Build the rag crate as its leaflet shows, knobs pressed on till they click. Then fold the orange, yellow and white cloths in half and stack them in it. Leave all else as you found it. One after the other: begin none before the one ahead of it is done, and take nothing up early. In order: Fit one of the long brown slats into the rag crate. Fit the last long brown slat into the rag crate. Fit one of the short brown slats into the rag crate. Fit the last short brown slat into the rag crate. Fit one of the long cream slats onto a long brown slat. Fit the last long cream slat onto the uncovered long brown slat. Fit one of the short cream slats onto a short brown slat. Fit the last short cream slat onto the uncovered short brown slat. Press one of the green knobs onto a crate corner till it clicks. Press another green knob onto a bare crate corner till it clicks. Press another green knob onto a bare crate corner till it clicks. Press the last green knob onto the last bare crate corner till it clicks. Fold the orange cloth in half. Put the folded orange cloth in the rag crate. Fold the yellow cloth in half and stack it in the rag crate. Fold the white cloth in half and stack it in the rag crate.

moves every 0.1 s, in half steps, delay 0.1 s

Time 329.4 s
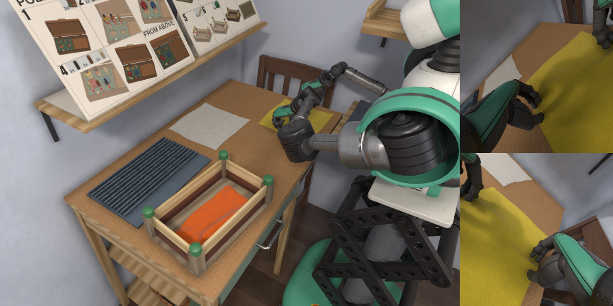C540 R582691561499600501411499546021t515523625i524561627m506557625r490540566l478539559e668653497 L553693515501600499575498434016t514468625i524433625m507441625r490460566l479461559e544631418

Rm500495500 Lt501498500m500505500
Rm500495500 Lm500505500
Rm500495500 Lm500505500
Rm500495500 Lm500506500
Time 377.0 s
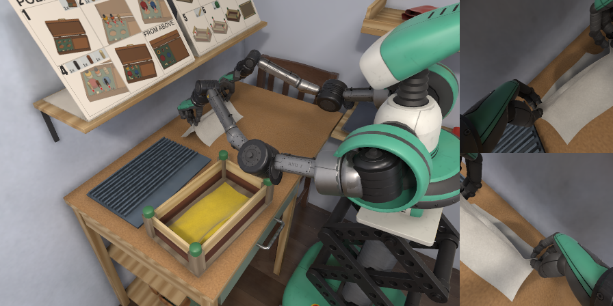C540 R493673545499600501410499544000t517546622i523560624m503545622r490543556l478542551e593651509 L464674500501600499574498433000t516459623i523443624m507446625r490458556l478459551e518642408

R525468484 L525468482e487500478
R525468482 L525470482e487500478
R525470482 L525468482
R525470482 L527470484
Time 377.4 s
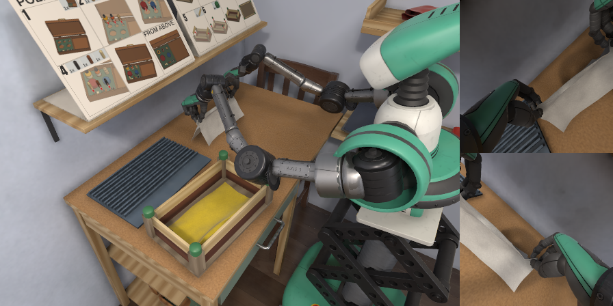C540 R499667542499600501410499544000t517546622i523560624m503545622r490543556l478542551e596653511 L469668496501600499574498433000t516459623i523443624m507446625r490458556l478459551e515643403

R525470484 L525468484
R525472482 L527470484
R527472482e515502510 L527472482
R527472480 L527474482
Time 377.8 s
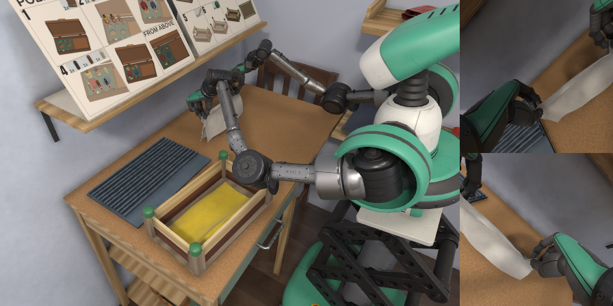C540 R504661538499600501410499544000t517546622i523560624m503545622r490543556l478542551e598655512 L475662493501600499574498433000t516459623i523443624m507446625r490458556l478459551e514644400

R527474480500502500500 L527476480
R530478478 L529478480498502500500
R532480479 L529480480m498512494
R532480479 L529480480
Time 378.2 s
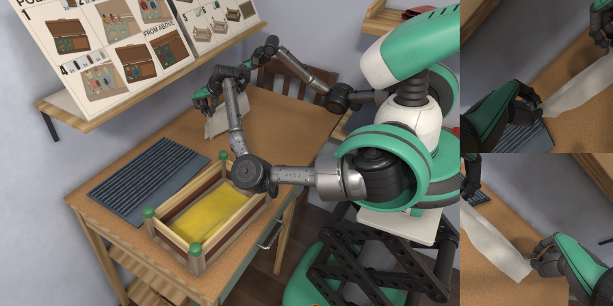C540 R510656534499600501411499545000t517546622i523560624m503545622r490543556l478542551e601656513 L480657489501600499574498432000t516459623i523443624m507446625r490458556l478459551e513645397

R531482481500502498500 L527482480500502500500
R529482480 L527482482
R527484480 L525484482
R525484482498502500500 L525486484500502498500
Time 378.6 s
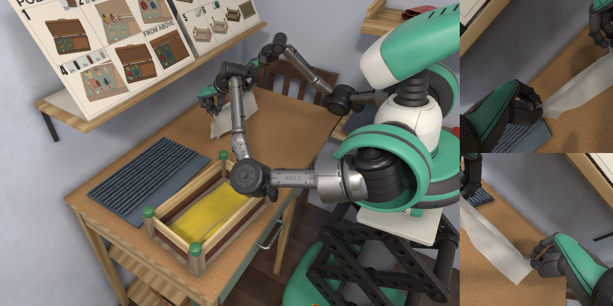C540 R516652530500600502411499546000t517546622i523560624m503545622r490543556l478542551e604658514 L486654485501600499573499432000t517457623i523443624m504448625r490458556l478459551e513646395

R523488483 L523488485
R521488485 L520488487
R518490487 L516488488498502500500
R516490490 L514490490
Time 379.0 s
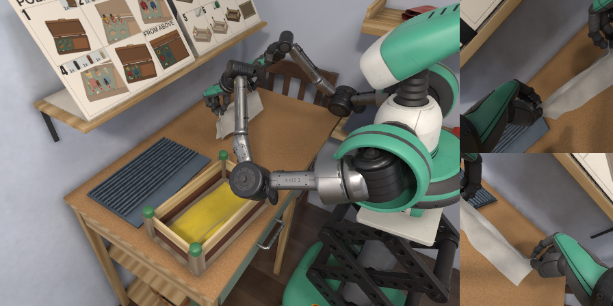C540 R520650527499600501411499546000t517546622i523560624m503545622r490543556l478542551e605659514 L490651482502600499572498431000t517457623i523443624m504448625r490458556l478459551e513647393

R515492492 L513490492
R513492492 L511492492
R509492493500502500500 L509494493
R507494495 L507496495
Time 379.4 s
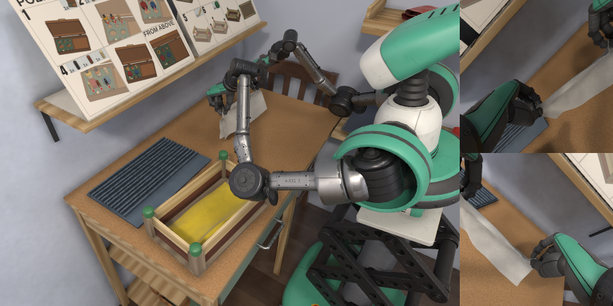C540 R523648525499600501411499547000t517546622i523560624m503545622r490543556l478542551e606659514 L493650481502600498572498430000t517457623i523443624m504448625r490458556l478459551e513647392

R505496495 L505496497
L502498498
hold
hold
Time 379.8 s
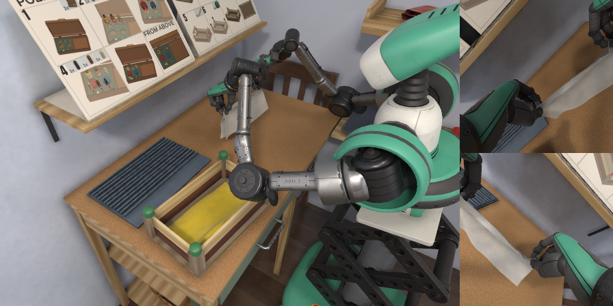C540 R524648524500600501412499547000t517546622i523560624m503545622r490543556l478542551e606659514 L493649480502600498572498430000t517457623i523443624m504448625r490458556l478459551e513647392

hold
hold
hold
hold
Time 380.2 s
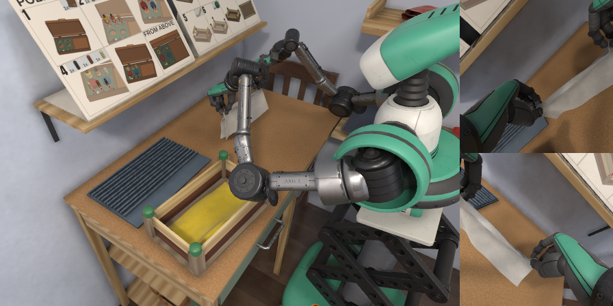C540 R524648524500600501412499547000t517546622i523560624m503545622r490543556l478542551e606659514 L493649480502600498572498430000t517457623i523443624m504448625r490458556l478459551e513647392

R501498496 L501498496
R499496494 L497496493
R498494488 L496494489500502500500
R495492483 L494492485
R493490479500502500500 L493490479
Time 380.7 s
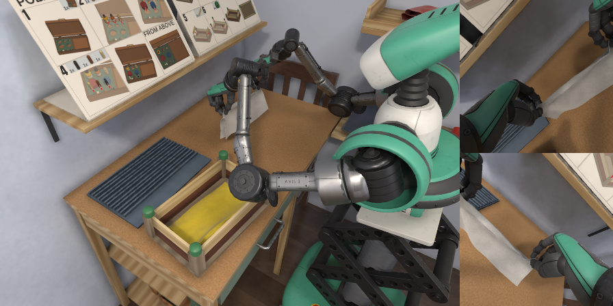C540 R523647522499600501412499547000t517546622i523560624m503545622r490543556l478542551e605659514 L493648478502600498571498430000t517457623i523443624m504448625r490458556l478459551e512646391

R494488475 L490488476500502500500
R493486470500502500500 L488486474
R491484466500502500500 L487486470500502500500
R488484462500504500500 L485484465500504500500
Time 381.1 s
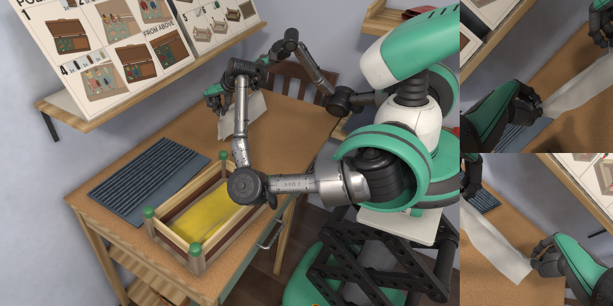C540 R522644517499600501413499549000t517546622i523560624m503545622r490543556l478542551e601658512 L490646473502600498570498429000t517457623i523443624m504448625r490458556l478459551e511646387

R487482457 L482482459
R485480453500504500500e476480496 L481480456500504500500e490492464
R484480449e479470505 L477480452
R478482446500504500500e480462509 L474480449500504500500
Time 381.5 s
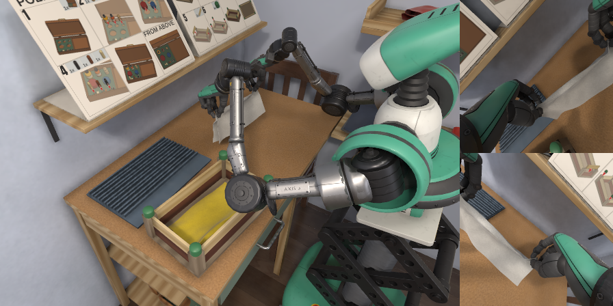C540 R519641507499600501414499551000t517546622i523560624m503545622r490543556l478542551e596654511 L486642464501600499569498427000t517457623i523443624m504448625r490458556l478459551e509645380

R475484443e478456509 L472484447
R469488442e479454507 L468488446
R466492444e477454504 L464492444
R462494445e476452500 L460494445
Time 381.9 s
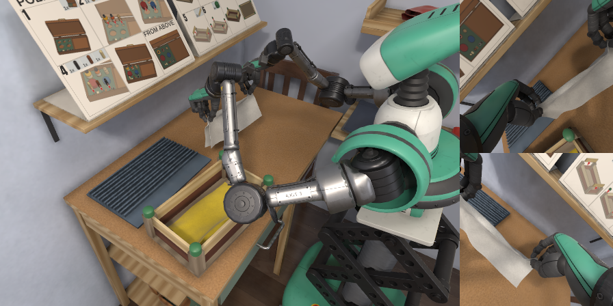C540 R513638496500600501415499552000t517546622i523560624m503545622r490543556l478542551e592645512 L480640453501600499568498426000t517457623i523443624m504448625r490458556l478459551e509644372

R462498445e476452498 L460500445
R460498445e475450494 L458498445
R460500445e473448490 L460500445
R460498445500500500500e472448485 L460500445
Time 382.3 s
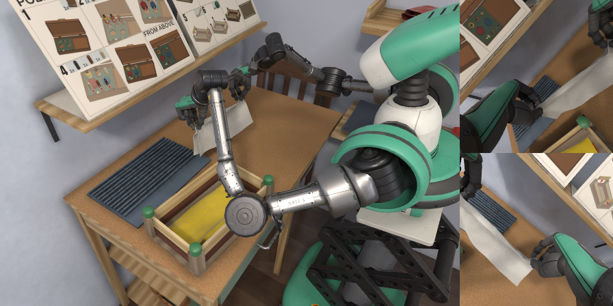C540 R504638484500600501415499552000t517546622i523560624m503545622r490543556l478542551e587635511 L471640442502600499568498426000t517457623i523443624m504448625r490458556l478459551e509644363

R460498445e473446481 L460498445
R460500445e473446477 L458498445
R460498445e474448474 L458498445
R460498447e471462463 L460500445
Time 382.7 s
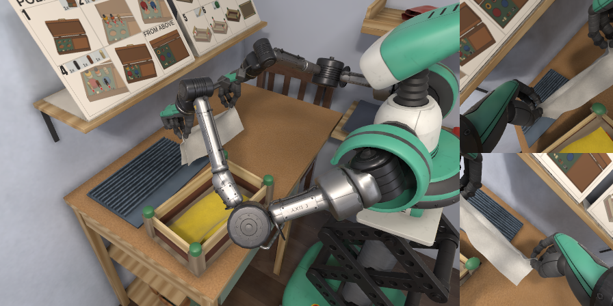C540 R496638473500600502415500552000t517546622i523560624m503545622r490543556l478542551e581624506 L463639431502600499568498426000t517457623i523443624m504448625r490458556l478459551e510643356

R460498447e469478455 L460500445
R460498445e470478449 L460498445
R460500445e473466451 L460500445
R460498445e478452450 L458496445
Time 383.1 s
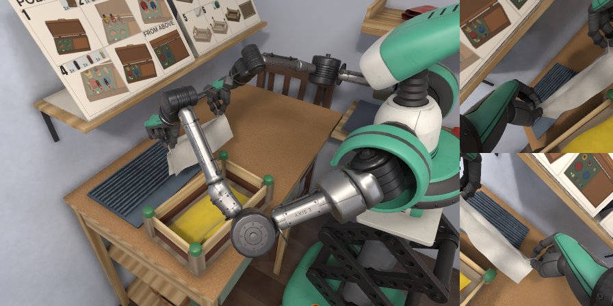C540 R488638462500600501415500552000t517546622i523560624m503545622r490543556l478542551e575618496 L454639420502600499568498426000t517457623i523443624m504448625r490458556l478459551e511641351

R460500445e480452446 L460500445
R460498445e480452438 L460498445
R460498447e482458432 L460502445
R463500452e486466433 L463502452
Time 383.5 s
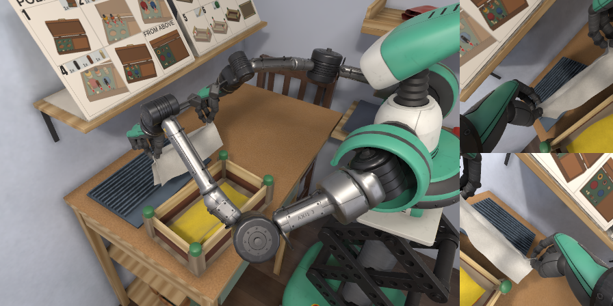C540 R479638451501600501415500552000t517546622i523560624m503545622r490543556l478542551e571608483 L446640409502600499568498426000t517457623i523443624m504448625r490458556l478459551e512640347

R470506459e491478442 L470506459
R480518471e496488461 L480516473500500502500
R488528484e497496479 L488528484
R495534495e500504498 L495536493
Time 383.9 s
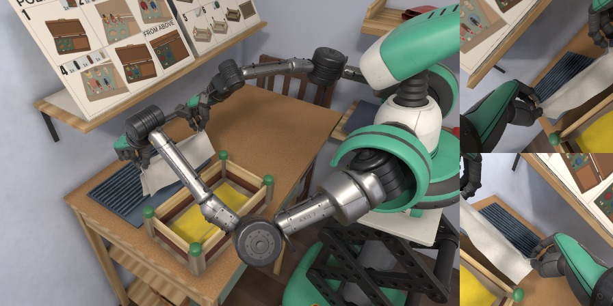C540 R475642444500600501414500552000t517546622i523560624m503545622r490543556l478542551e569605474 L441643402501600499568498426000t517457623i523443624m504448625r490458556l478459551e513640345

R498536498 L498538498
R500534500 L502534500
R502530500 L502528500
R502526500 L502524500
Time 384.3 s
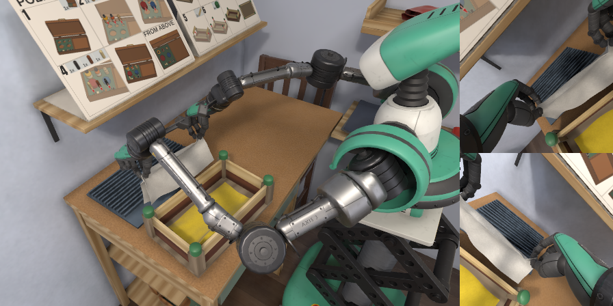C540 R474649444500600501414500552000t517546622i523560624m503545622r490543556l478542551e569608475 L441650402501600499568498426000t517457623i523443624m504448625r490458556l478459551e515643343

R502520500 L500520500
R500516500 L500516500
R500510500 L500512500
hold
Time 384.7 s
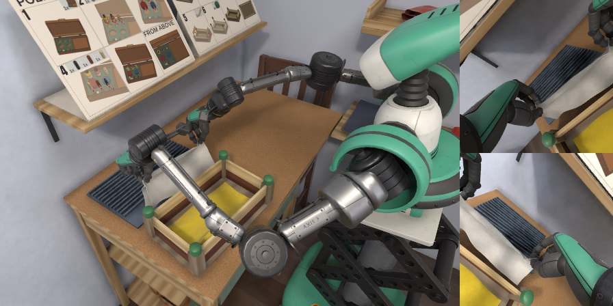C540 R474653444500600501414499552000t517546622i523560624m503545622r490543556l478542551e569610476 L441654402501600498568498426000t517457623i523443624m504448625r490458556l478459551e516644342

hold
hold
hold
hold
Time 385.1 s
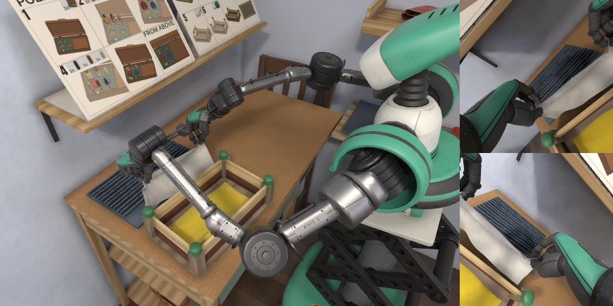C540 R474653444500600501414499552000t517546622i523560624m503545622r490543556l478542551e569610476 L441654402501600499568498426000t517457623i523443624m504448625r490458556l478459551e516644342

R502500498 L502500498
R507502497 L507502497
R511504494 L509502493
R513504492 L513504492
R514506488 L516506490
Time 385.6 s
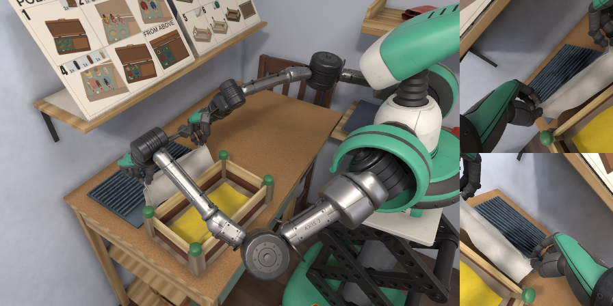C540 R476653443500600501414499552000t517546622i523560624m503545622r490543556l478542551e569610477 L443655401501600499568498426000t517457623i523443624m504448625r490458556l478459551e517644340

R518506487 L518508487
R521508485 L521506483
R525510484 L523508483
R527512480 L526510480
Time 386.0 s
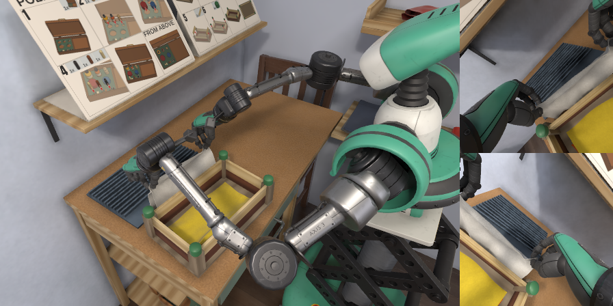C540 R480655440500600501414499552000t517546622i523560624m503545622r490543556l478542551e570610479 L447656398501600499568498426000t517457623i523443624m504448625r490458556l478459551e521645334

R528512476 L528512478
R528512476e503496507 L530512476
R530512476 L530514478
R530512478 L530514476
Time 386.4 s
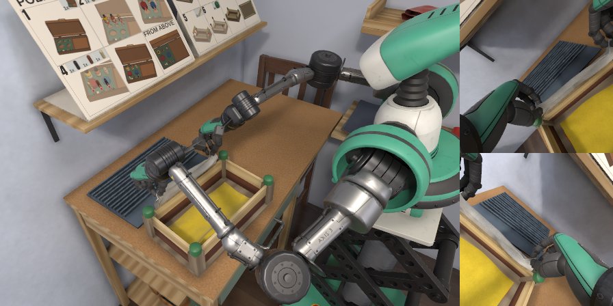C540 R486658435500600501414499552000t517546622i523560624m503545622r490543556l478542551e570610481 L452659393501600499568498427000t517457623i523443624m504448625r490458556l478459551e526646328

R528514478 L528514476
R526514478 L526512478
R526512478 L523512481
R523510481 L521510483
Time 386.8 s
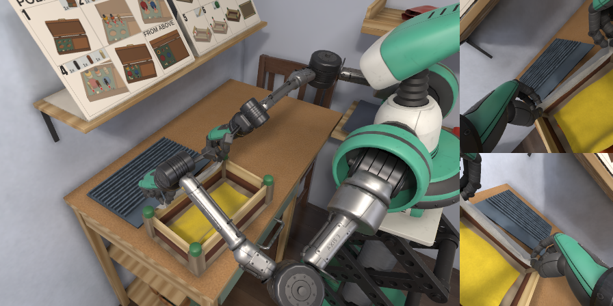C540 R491661431500600501414499552000t517546622i523560624m503545622r490543556l478542551e570611482 L458662389501600499568499426000t517457623i523443624m504448625r490458556l478459551e532649324

R518508487m502495497 L521510485
R514506488 L516508486
R512504490 L514506490
R509504491i499492497 L509504493
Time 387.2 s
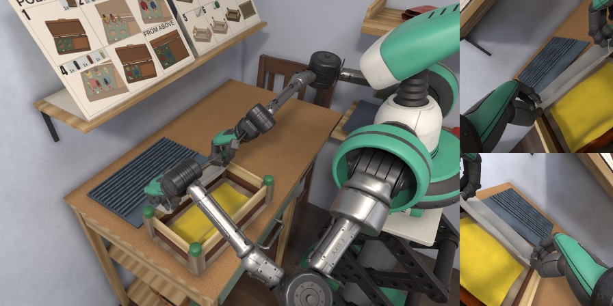C540 R494662428500600501414499552000t519546622i523560624m506547623r490543556l478542551e570612482 L461664386501600499568498427000t517457623i523443624m504448625r490458556l478459551e535652323

R507502495 L507502495
R505502497
L502500498
hold
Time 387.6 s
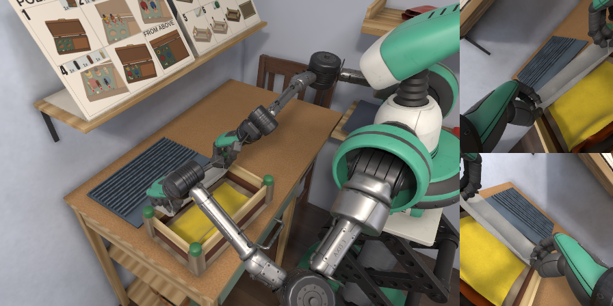C540 R495663428500600501414499552000t519546622i523560624m506547623r490543556l478542551e570612482 L462664385501600499568498426000t517457623i523443624m504448625r490458556l478459551e536653323

hold
R502498500
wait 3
R502502498 L502500498
R505504497 L505502497
R509506493 L509506493
R511506492 L511508492
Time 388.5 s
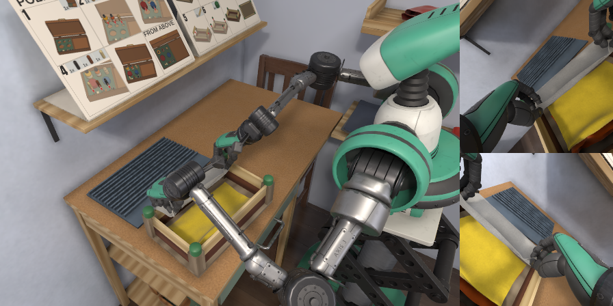C540 R496663427500600501414499552000t519546622i523560624m506547623r490543556l478542551e570612482 L463664385502600499568498426000t517457623i523443624m504448625r490458556l478459551e537654323

R514510488500502502500 L514510490
R516512486 L516512488
R519516485e498522500 L519516485500500502500
R519516483502500500500e498524498 L521516483
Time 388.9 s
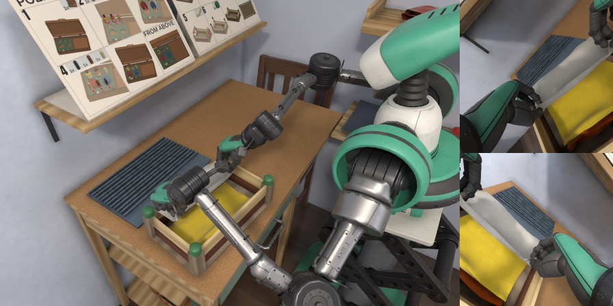C540 R499666425499600501415499553000t519546622i523560624m506547623r490543556l478542551e570614482 L465667383501600499568498426000t517457623i523443624m504448625r490458556l478459551e541658322

R521518481 L521520483
R521518483 L521520483502500500500
R521522485502500502500e499522496 L521522483
R521522485e499532496 L519520483
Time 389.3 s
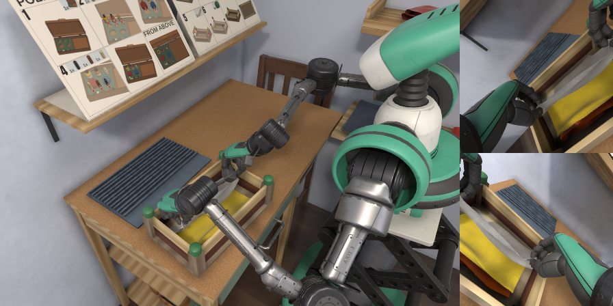C540 R503669421499600502415498552000t519546622i523560624m506547623r490543556l478542551e569618481 L470671379500600500568500427000t517457623i523443624m504448625r490458556l478459551e548663322

R519520485e499528496 L516520486500500500500
R516518488 L514518488
R512514490502500500500 L512514490500500502500
R509512491 L511512492
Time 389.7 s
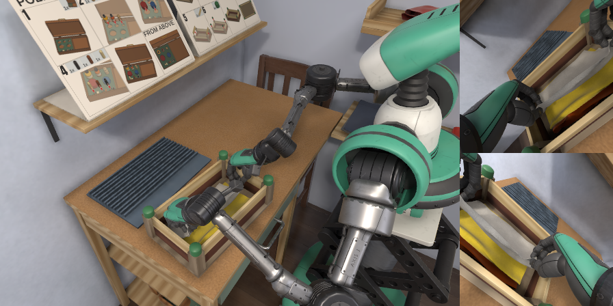C540 R506674419498600503415497552000t519546622i523560624m506547623r490543556l478542551e569622480 L473675376500600500568500427000t517457623i523443624m504448625r490458556l478459551e553666322

R507510493 L509510495
R507506497 L505506497
R504502499 L502502498
hold
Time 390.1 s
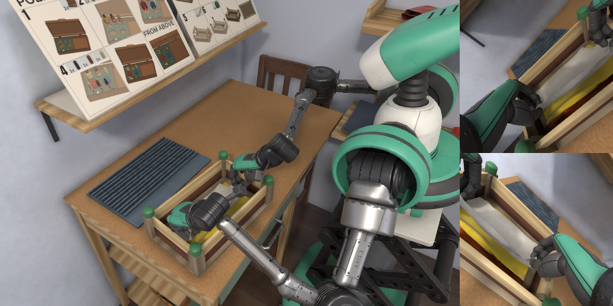C540 R508675418498600503415496552000t519546622i523560624m506547623r490543556l478542551e569623479 L474677375499600500568501426000t517457623i523443624m504448625r490458556l478459551e555667322

R500500500
hold
Ri498496500m499505500
L500500500
Rm499505500
Ri499495500m499505500 L500500500502500500500
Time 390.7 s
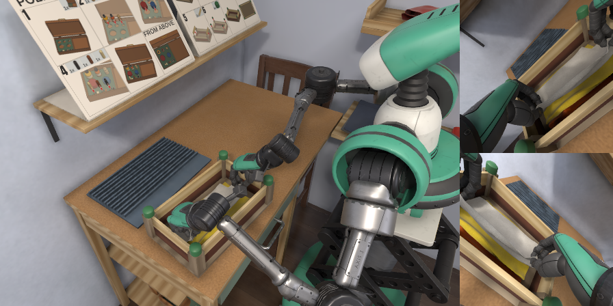C540 R508675418498600503415496552000t519550621i522564626m505551623r490543556l478542551e569623479 L474677375499600500568501426000t517457623i523443624m504448625r490458556l478459551e555667322

Ri499495500m499506501
Rm499507501
Ri499491498m500507502
Rm500508502
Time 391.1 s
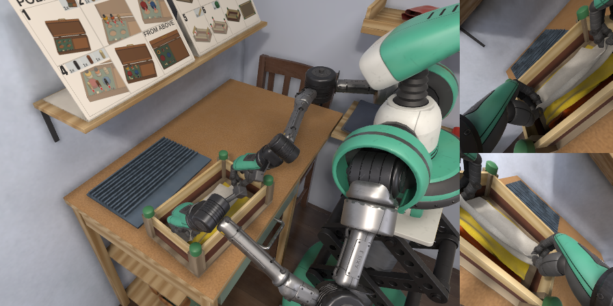C540 R508675418498600503415496552000t518555619i522567628m504557623r490543556l478542551e569623479 L474677375499600501568501427000t517457623i523443624m504448625r490458556l478459551e555668322

hold
Rm500504501
hold
hold
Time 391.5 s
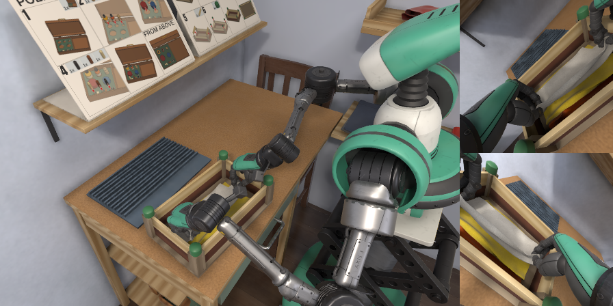C540 R508675418498600503415496552000t517555619i522567628m504564625r490543556l478542551e569623479 L474677375499600501568501427000t517457623i523443624m504448625r490458556l478459551e555668322

R500496502 L500496500
R498492502 L500492502
R497488504 L498486502
R497484504 L497482504
R495478503 L495478503
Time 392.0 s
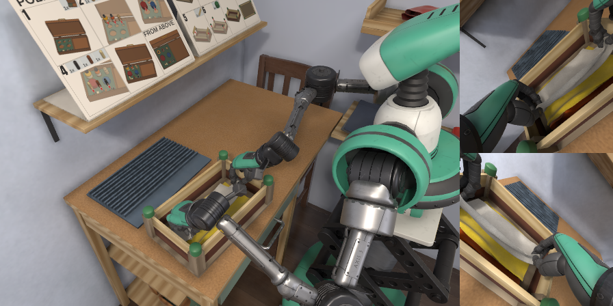C540 R507673418498600503415496552000t517555619i522567628m504564625r490543556l478542551e569622480 L474675376499600501568502427000t517457623i523443624m504448625r490458556l478459551e554667322

R495474503 L495476505
R493470505 L493470507
R493468507 L493466507
R491462507 L493462507
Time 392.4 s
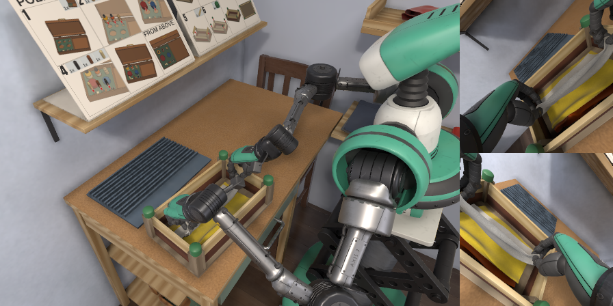C540 R506668419498600503415496552000t517555619i522567628m504564625r490543556l478542551e569620480 L472669377499600501568501427000t517457623i523443624m504448625r490458556l478459551e549664322

R493458507500500502500e502476502 L493458505
R495452505e503462505 L495452503
R498448502e504448501 L500448502
R502446498502500500500e506444499 L504446499502500502500
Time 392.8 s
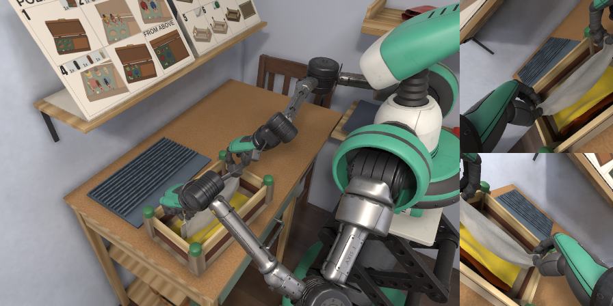C540 R505658420497600503415496552000t517555619i522567628m504564625r490543556l478542551e570613480 L471660378499600501568501427000t517457623i523443624m504448625r490458556l478459551e544659321

R507444495502500502500e507438493 L507442495
R511444492502500502500e509440491 L511444492502502502500
R512444490502500502500e512440490 L514446490502500502500
R516450486502500502500e510446487 L516452486502500502500
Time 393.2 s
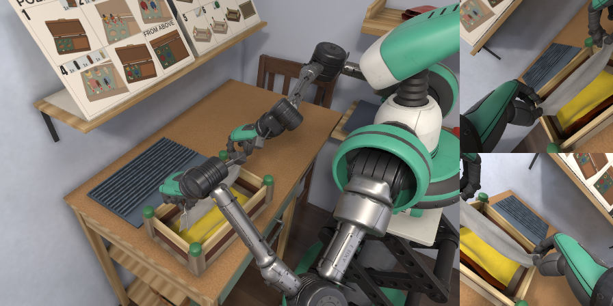C540 R506647419495600504415493552000t517555619i522567628m504564625r490543556l478542551e571600479 L473648376497600502567504426000t517457623i523443624m504448625r490458556l478459551e541655321

R521460483e512452486 L521462483502500500500
R526470478502500502500e510462485 L526470478502500502500
R530482474e509466481 L530482474502500502500
R533490473502500500500e509468479 L533490473
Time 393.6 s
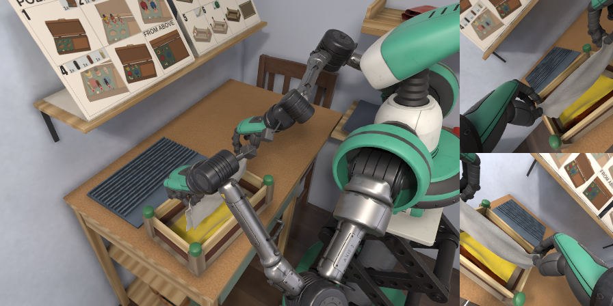C540 R511641414494600506415492552000t517555619i522567628m504564625r490543556l478542551e573592476 L478642372495600503568506427000t517457623i523443624m504448625r490458556l478459551e542657321

R532494475502500500500e509474481 L532496475502500500500e526512492
R532500475502500502500e504486485 L532502475502500500500e533508485
R530502476e505484483 L530502476e533502481
R526502480502500500500e509478481 L526502480e529502486
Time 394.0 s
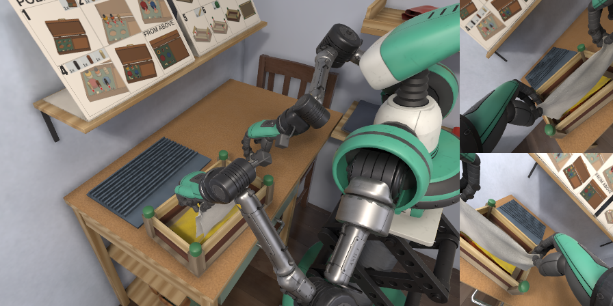C540 R518641409492599507415490552000t517555619i522567628m504564625r490543556l478542551e575588472 L484642367494600505568507427000t517457623i523443624m504448625r490458556l478459551e548659319

R523502483e509480483 L521502483500500500500e526504490
R519500485e506488487 L519500485e522502491
R514500486 L516500488e520500491
R512500490500500500500 L511502492500502500500e518498491
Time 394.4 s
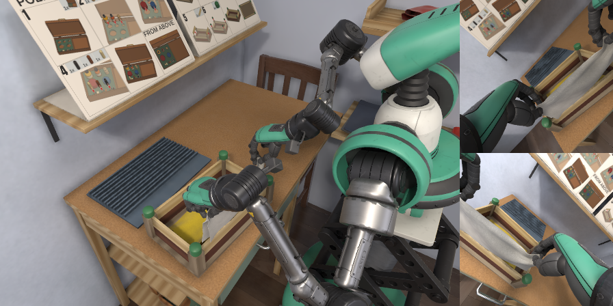C540 R521641406492599507415490552000t517555619i522567628m504564625r490543556l478542551e576585469 L488642364494600505568508427000t517457623i523443624m504448625r490458556l478459551e553659317

R509500493 L507500493e513496492
Le507500495
hold
hold
